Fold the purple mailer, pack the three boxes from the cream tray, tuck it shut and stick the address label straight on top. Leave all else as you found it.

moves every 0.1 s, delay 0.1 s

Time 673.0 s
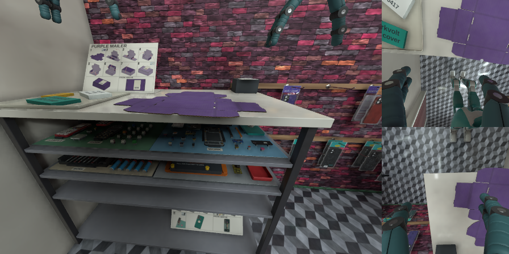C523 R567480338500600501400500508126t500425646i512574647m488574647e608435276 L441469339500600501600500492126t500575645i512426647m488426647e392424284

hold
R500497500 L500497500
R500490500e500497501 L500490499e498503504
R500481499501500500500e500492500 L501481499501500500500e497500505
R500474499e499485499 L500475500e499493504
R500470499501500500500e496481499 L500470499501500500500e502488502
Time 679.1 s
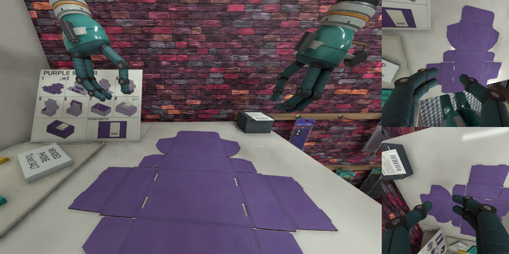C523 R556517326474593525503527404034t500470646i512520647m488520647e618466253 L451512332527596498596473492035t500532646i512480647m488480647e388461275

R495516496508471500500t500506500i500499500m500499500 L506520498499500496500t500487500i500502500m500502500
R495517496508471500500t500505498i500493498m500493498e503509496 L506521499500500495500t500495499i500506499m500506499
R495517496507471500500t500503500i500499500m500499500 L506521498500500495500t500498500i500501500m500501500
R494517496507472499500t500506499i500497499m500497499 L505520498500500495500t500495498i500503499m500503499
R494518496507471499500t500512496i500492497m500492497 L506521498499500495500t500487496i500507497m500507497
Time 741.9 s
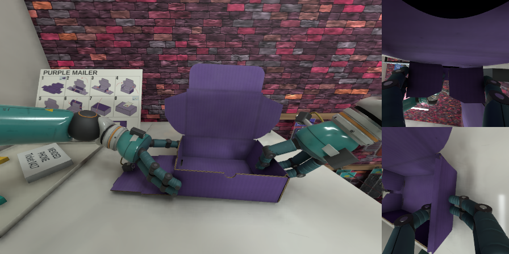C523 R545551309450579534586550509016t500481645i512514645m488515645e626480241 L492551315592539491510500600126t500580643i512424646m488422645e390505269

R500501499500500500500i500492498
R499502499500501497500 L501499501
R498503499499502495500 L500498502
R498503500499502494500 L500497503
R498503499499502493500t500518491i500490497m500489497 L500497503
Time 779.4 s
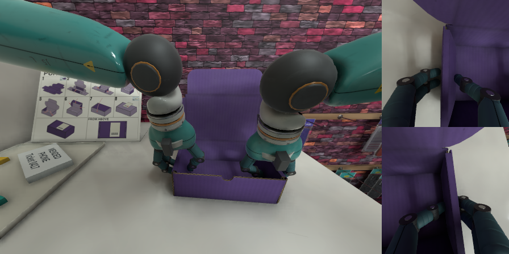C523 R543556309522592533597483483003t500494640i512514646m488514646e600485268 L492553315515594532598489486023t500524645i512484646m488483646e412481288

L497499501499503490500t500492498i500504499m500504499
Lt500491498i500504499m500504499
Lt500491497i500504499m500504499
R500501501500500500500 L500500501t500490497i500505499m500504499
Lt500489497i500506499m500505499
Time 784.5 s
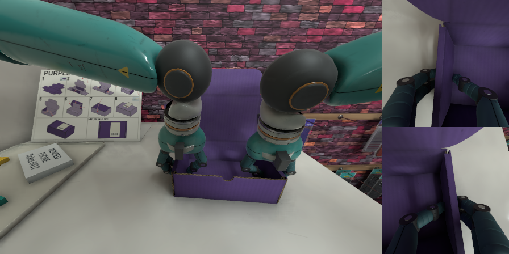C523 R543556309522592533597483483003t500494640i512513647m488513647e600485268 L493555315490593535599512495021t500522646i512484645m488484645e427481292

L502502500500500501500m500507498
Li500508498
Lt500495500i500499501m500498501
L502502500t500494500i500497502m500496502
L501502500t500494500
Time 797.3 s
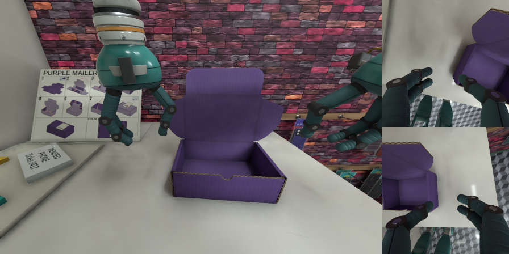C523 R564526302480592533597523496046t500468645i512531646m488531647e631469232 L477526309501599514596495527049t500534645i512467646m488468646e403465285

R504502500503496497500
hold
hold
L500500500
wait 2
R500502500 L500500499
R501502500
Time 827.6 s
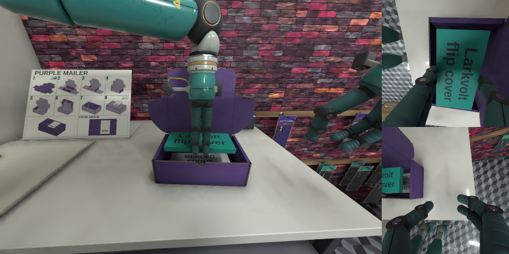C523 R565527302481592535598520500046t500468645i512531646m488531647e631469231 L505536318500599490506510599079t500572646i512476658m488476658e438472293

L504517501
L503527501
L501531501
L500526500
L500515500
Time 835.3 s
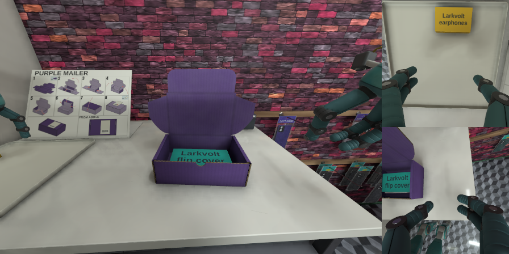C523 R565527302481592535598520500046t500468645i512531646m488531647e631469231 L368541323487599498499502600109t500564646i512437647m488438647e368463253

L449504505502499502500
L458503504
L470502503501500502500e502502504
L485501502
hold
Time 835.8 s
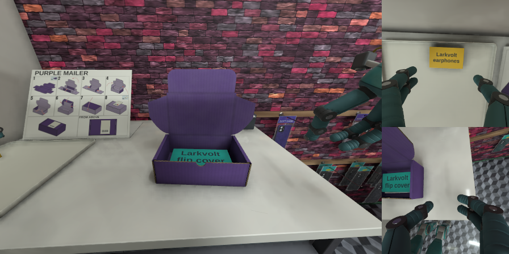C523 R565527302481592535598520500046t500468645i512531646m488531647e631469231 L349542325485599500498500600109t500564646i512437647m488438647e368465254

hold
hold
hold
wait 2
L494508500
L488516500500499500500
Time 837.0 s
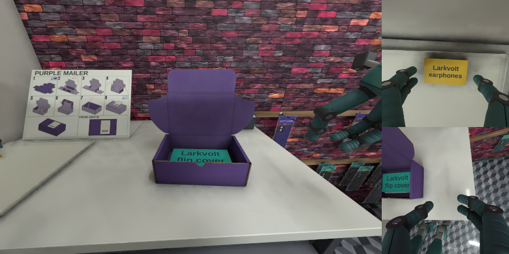C523 R565527302481592535598520500046t500468645i512531646m488531647e631469231 L343555325485599500497500600109t500564646i512437647m488438647e370473257

L501509500
L500504500
hold
hold
hold
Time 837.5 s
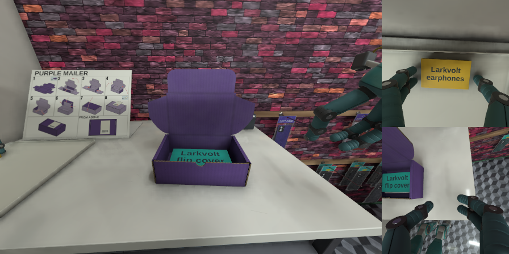C523 R565527302481592535598520500046t500468645i512531646m488531647e631469231 L343557325485599499497501600109t500564646i512437647m488437646e370474258

L500503499t500494500i500503500m500505501
Li500504500m500506501
Li500504500
Li500504500m500506501
Li500504500
Lt500498500i500504500
Li500504500m500506501
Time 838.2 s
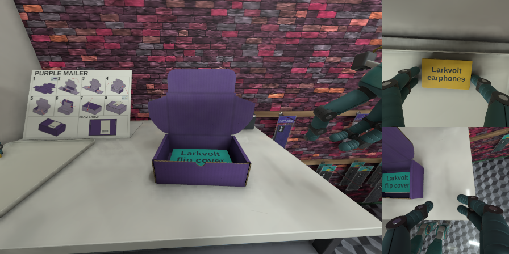C523 R565527302481592535598520500046t500468645i512531646m488531647e631469231 L343557325485599499497501600098t500557646i512445647m488439646e370474258

Lt500497500i500504500
Li500504500
Lt500497500i500505500m500502501
hold
Li500502500m500505501
Lt500494501i500505501m500510502
Lt500490501i500508501m500513502
hold
Lt500491500i500510500
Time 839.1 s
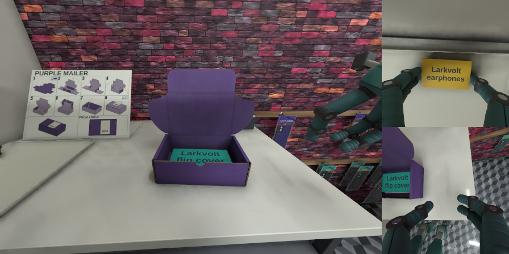C523 R565527302481592535598520500046t500468645i512531646m488531647e631469231 L343557325485599499497501600092t500553646i512448647m488440646e370474258

Li500512500
hold
Lt500492500
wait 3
L500502502
L500500502
L500495501t500491500i500513500m500509501
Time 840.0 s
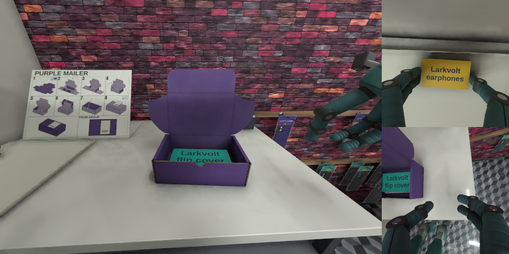C523 R565527302481592535598520500046t500468645i512531646m488531647e631469231 L343556325485599498497501600089t500552646i512448647m488444647e370474258

L501488501
L506472499501502500500t500489500i500514500m500503500
L515460498500506500500
L531467496500511500500
L547483495500517500500
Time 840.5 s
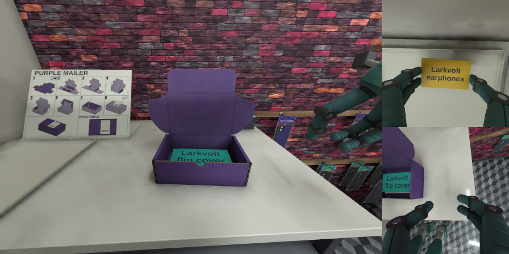C523 R565527302481592535598520500046t500468645i512531646m488531647e631469231 L348544324484599501503500600088t500553646i512448647m488447647e367465252

L554493493500520500500
L555495493500520499500
L555497493500519499500
L555497494499520499500e502494502
L555496494499520500500
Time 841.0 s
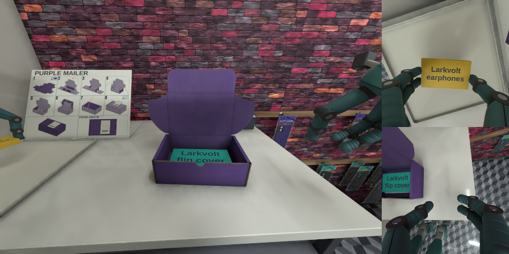C523 R565527302481592535598520500046t500468645i512531646m488531647e631469231 L377540321485599507538499592088t500553646i512448647m488447647e366460249

L555496494500520500500
L555497493500520499500
L554497493500520499500
L554497494500520500500
L555496494499520500500
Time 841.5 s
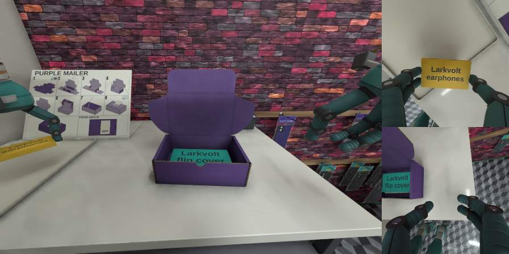C523 R565527302481592535598520500046t500468645i512531646m488531647e631469231 L406538317489599512570500572088t500553646i512448647m488447647e369461255

L554496494499520499500e514502522
L554496493500520499500
L554497493500520500500
L554497494500520500500
L553496495500520499500
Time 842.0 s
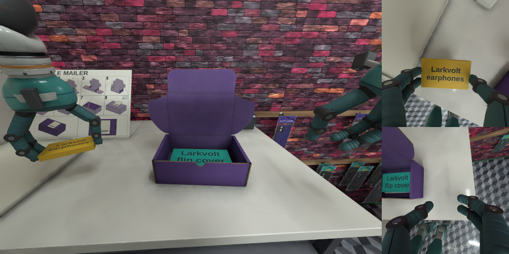C523 R565527302481592535598520500046t500468645i512531646m488531647e631469231 L436536313493599515591500541088t500553646i512448647m488447647e379464268

L554496494500519499500
L554496494500519500500e532503528
L554497495500519500500e536502527
L554499499500517500500e539504526
L554501502500513499500
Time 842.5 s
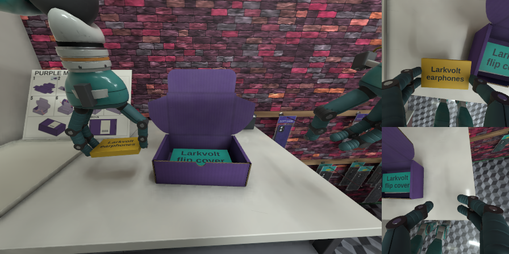C523 R565527302481592535598520500046t500468645i512531646m488531647e631469231 L466534310499599516600500506088t500553646i512448647m488447647e398467282

L553504507500508499500
L553505512500505500500
L552507515500502500500
L550508516
L540506513
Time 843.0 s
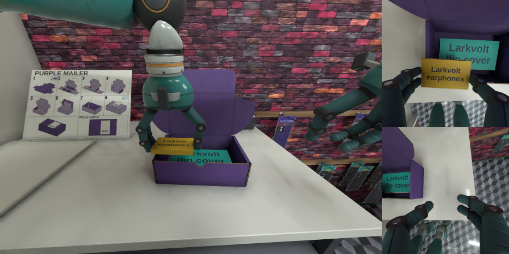C523 R565527302481592535598520500046t500468645i512531646m488531647e631469231 L495537315501599515600500494088t500553646i512448647m488447647e424472292

L529504509
L515502505
hold
L500500500
hold
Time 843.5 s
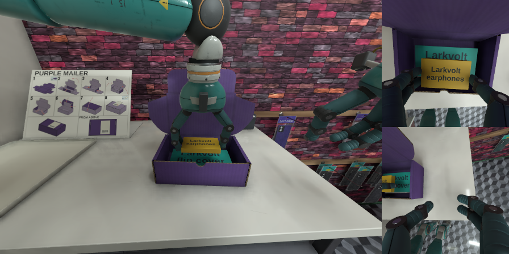C523 R565527302481592535598520500046t500468645i512531646m488531647e631469231 L506538318501599515600500494088t500553646i512448647m488447647e433473293

hold
Lm500502499
hold
hold
hold
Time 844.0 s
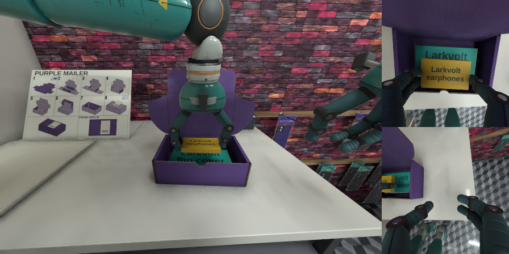C523 R565527302481592535598520500046t500468645i512531646m488531647e631469231 L505539318501599515600500494088t500553646i512448647m488447646e432473293

L500507506
L501515511
L501521508
L500521503
L500517500
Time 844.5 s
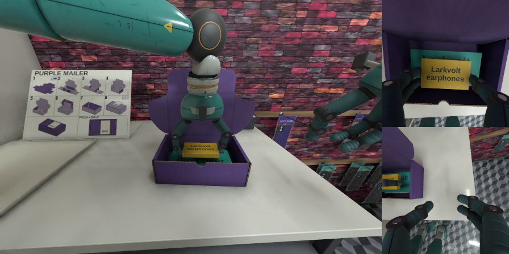C523 R565527302481592535598520500046t500468645i512531646m488531647e631469231 L506546321501599515600500494088t500553646i512448647m488447646e434477292

L500511500
L500505500
L500502500
hold
hold
Lt500495500i500507500m500501500
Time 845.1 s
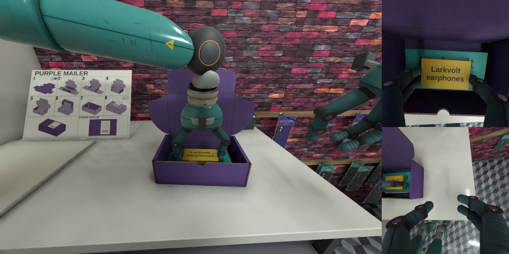C523 R565527302481592535598520500046t500468645i512531646m488531647e631469231 L506549321501599515600500494088t500553646i512448647m488447646e434479292

Lt500501500i500500501m500500501
Lt500501500i500499500m500498500
Lt500502500i500497500m500497500
Lt500503500i500497500m500495500
Lt500506500i500494500m500493500
Lm500493500
Lm500494500
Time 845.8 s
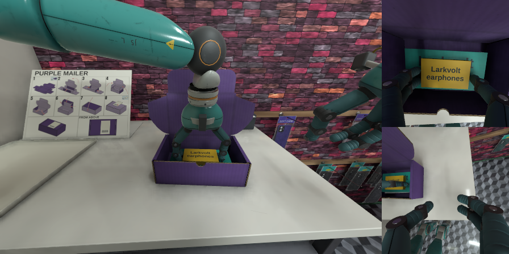C523 R565527302481592535598520500046t500468645i512531646m488531647e631469231 L506549321501599515600500494099t500559646i512442647m488442646e435479292

hold
hold
hold
Lm500499500
Lm500500501
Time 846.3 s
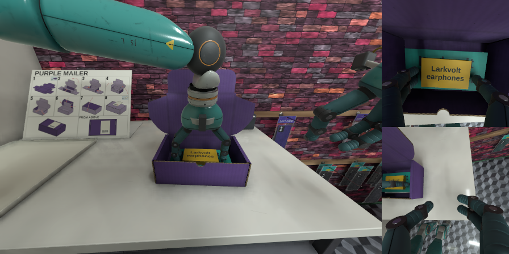C523 R565527302481592535598520500046t500468645i512531646m488531647e631469231 L506549321501599515600500494104t500560646i512441647m488438646e434479292

hold
Lm500501500
hold
Lm500501500
Lm500502500
hold
hold
Lm500502500
hold
Lm500503501
hold
Lm500503501
hold
Lm500504501
hold
hold
hold
Lm500504500
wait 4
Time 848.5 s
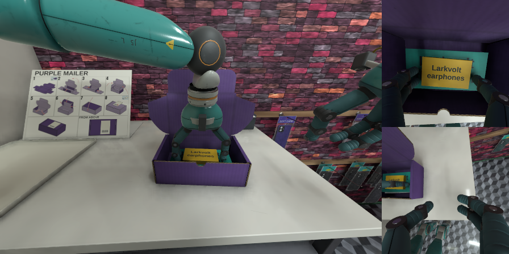C523 R565527302481592535598520500046t500468645i512531646m488531647e631469231 L506549321501599515600500494103t500561646i512441647m488441646e435479292

Lm500502501
hold
Lm500501501
hold
hold
Lm500501500
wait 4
R493494506501496499500 L500490499t500491500i500507500m500508500
R485488513501492498500 L500480498t500488500i500511500m500512500
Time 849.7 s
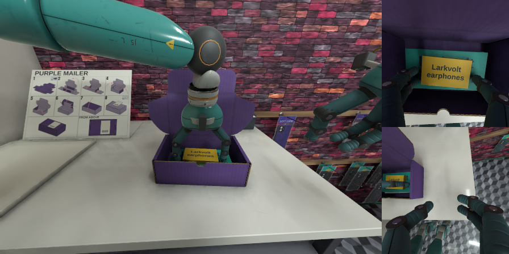C523 R564526303481592535598519503046t500468645i512531646m488531647e631469233 L506548321501599515600500494099t500559646i512442647m488443647e434478293

R477481520502488497500 L499477499t500489500i500511500m500512500
R471477525502484496500 L497481496i500511500m500512500
R468474528503482495500 L486477489501502500500t500496500i500511500m500512500
R468474528503482495500 L474471483502504499500t500496500i500511500m500512500
R468474528503482495500 L468467492504510497500t500493500i500511500m500510500
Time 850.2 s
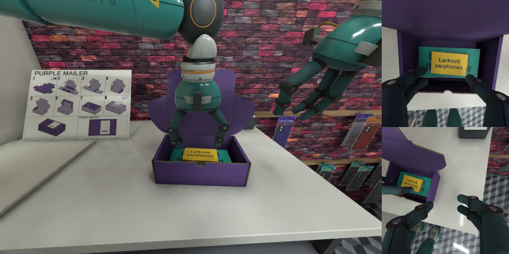C523 R549514316478592532594511531046t500468645i512531646m488531647e620470251 L500534317502598517600499491069t500547646i512460647m488462647e425470292

R469476530504482496500 L467466507505515496500t500492500i500505500m500505500
R473484536507481497500 L468465518506518496500t500491500i500505500m500504500
R479493540510481498500 L469465522507520496500t500499500i500502500m500502500
R486498534509484499500 L470466523508520495500t500497499i500506499m500506499
R491499525507489500500 L471467525508520495500t500495500i500503500m500501500
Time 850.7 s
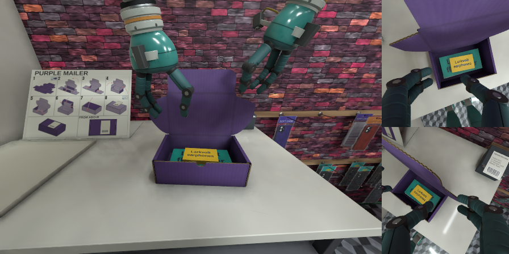C523 R536506335472589535579500562046t500468645i512531646m488531647e607470265 L483515325518595526591494459053t500539646i512467647m488469647e403462285

R495500514505494500500 L479473531510523496500t500495500e476492486
L489481536512524497500t500495500
L497491533511520499500i500503499m500502499
L502497525509515500500i500500499m500499500
L503500514505508500500i500499500m500499500
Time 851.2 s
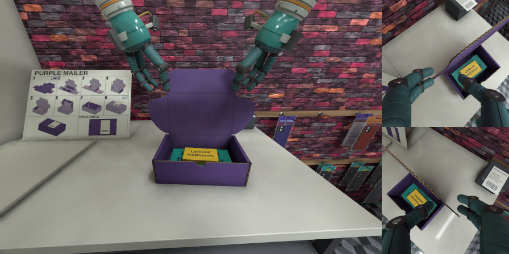C523 R535506339470588537575497566046t500468645i512531646m488531647e605471266 L478506342533588533569501428045t500532645i512471646m488471646e397461281

L501501505502503500500
hold
hold
R500512500 L501512500
R500524501 L502524501
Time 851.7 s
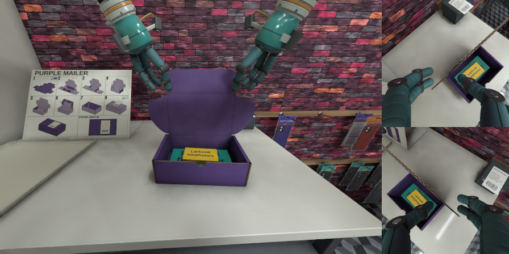C523 R535508339470588538576497565046t500468645i512531646m488531647e605471266 L478508343534588534567503426046t500532645i512469647m488469646e397462282

R500530501 L502531502
R500526501500501501500 L502526502500498499500
R500517499496508502500 L500516500496491498500
R501506498493516503500 L499506498493484497500
R501500498492520503500 L498500498492480497500
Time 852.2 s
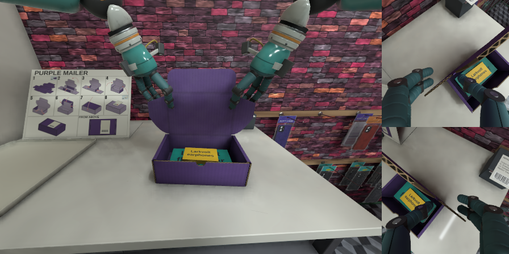C523 R535518339472589536583503556046t500468645i512531646m488531647e605477266 L479519344532589533576497435046t500532645i512469647m488469646e398468283

R501501497492521503500 L499501497491479497500
R500500496492522504500 L499500496491479497500
R500500495492522504500 L499500495492478498500
R500499495493522503500 L500500495492478498500
R500500495493521503500 L500500495493479498500
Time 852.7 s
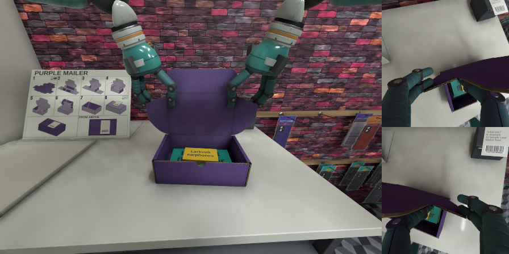C523 R536518336480592533597515518046t500468645i512531646m488531647e603476268 L478519341524592530595485471046t500532645i512469647m488469647e401467284

R500500496496514502500 L500499497496486498500
hold
hold
hold
R499500499498506501500t500505500i500495500 L500500499498494499500t500495500i500505500
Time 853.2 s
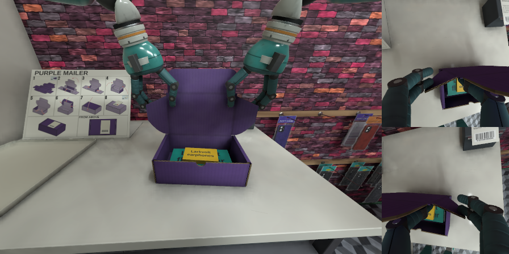C523 R536518335482593532598517505046t500468646i512531646m488531647e602475268 L478519340522593530597483483046t500533645i512469647m488469647e402466285

R498500497496512503500 L501499498496487498500
R497499497495515504500t500505500 L502499497495484497500i500505500
R497499497495515503500t500505500i500495500 L502499497495485497500t500494500i500505500
R497499497496515503500t500505500 L502499497495485497500t500494500i500505500
R496500497496515503500t500506500i500496501 L503500497495485497500t500494500i500505500
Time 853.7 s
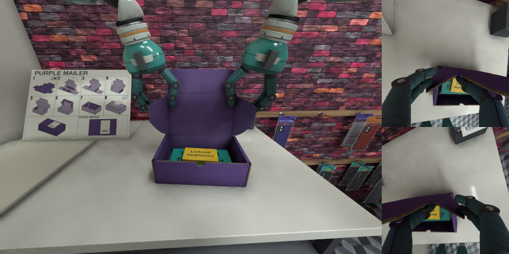C523 R534518334484594529595522479037t500474646i512524646m488532647e600476269 L479519339519594527597478510038t500528646i512476647m488469647e404466285

R496500497496514503500t500506500i500496501 L504500497495485497500t500494500i500505500
R495499497495513504500t500506500i500495500 L504500498495486497500t500494500i500505500
R494499498495513504500t500506500i500494500 L505500498496487497500t500494500i500505500
R494500498496512503500t500506500i500494500 L505500498496488497500t500494500i500505500e505497502
R494500499497507502500t500506500i500494500 L505500498496493498500t500494500i500505500
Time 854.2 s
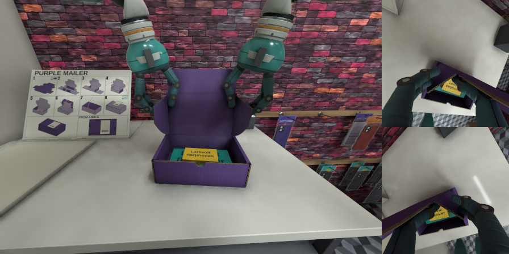C523 R532518333485596525586526455024t500483646i512517647m488533647e598476271 L481519338518595524590474535026t500519646i512483647m488468647e406466287

R495500499t500506500i500494500 L506500499t500494500i500505500
R495500499499501500500t500506500i500494500 L506500499t500494500i500505500m500501500
R495500499499500500500t500506500i500494500m500499500 L505500499499499500500t500494500i500505500
R495499499t500506500i500499499 L504500499499500500500t500494500i500501500m500501500
Rt500503498i500495497m500496499 L504500498t500494499
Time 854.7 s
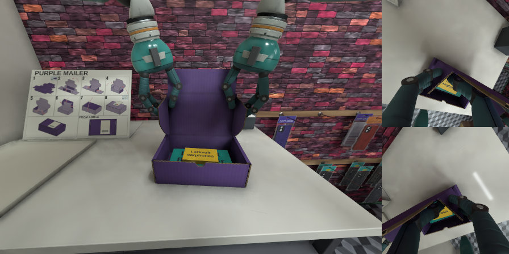C523 R530518333485596523584525452014t500492646i512514648m488533647e596476272 L484519337518596522589475538016t500510646i512487648m488467647e408466287

R496500499500498500500t500506496i500489496m500492498 L504500498500502500500t500495497i500507497m500505499
Rt500510493i500485494m500487497 Lt500492495i500512496m500509498
R496499499500498500500t500510495i500484494 L503499499500502500500t500489493i500516494m500512497
Ri500484494m500492499 L504499499t500491495
R496498499501498501500m500495499 Lt500493497i500515494m500507499
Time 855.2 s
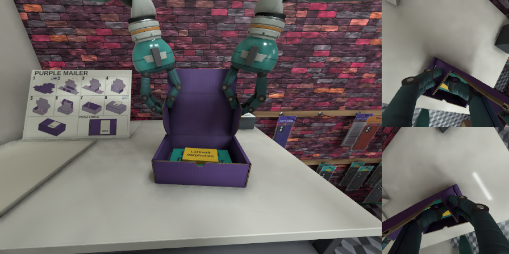C523 R529518332485596523585524454002t500499642i512512647m488524645e595476272 L484519336518596521590475536002t500501641i512488647m488476645e409466288

Rt500506497 L503499499m500505499
Ri500483493m500497499 Li500516494m500503500
R500500500500500500500 L500500500500500500500
hold
hold
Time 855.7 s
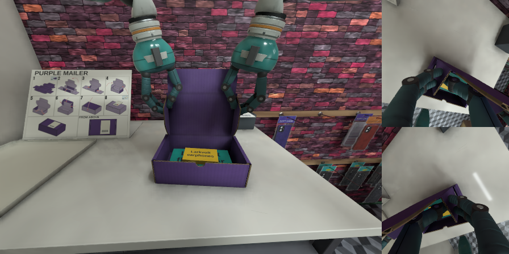C523 R529518332485596523585525454001t500499642i512512647m488523645e595476272 L484519336517596521590476537001t500501642i512489647m488476645e409466288

Rt500507496 Li500515494m500504499
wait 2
R497499500
L503499499501502499500
R496498500500498501500
R495498499 L503499499
